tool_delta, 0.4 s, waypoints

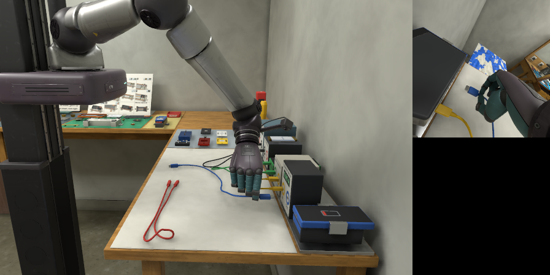R 116 331 629, 5 99 -11, -14 -10 -98, 0, tips 17 38 107, 19 52 108, 7 44 68, -10 41 60, -22 40 55. Base. Camera 377, 0 27 96, 100 0 0

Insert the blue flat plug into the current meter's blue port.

R512499503500501500500t501505498i501495497m500500500r500500499l500500500 B500500500
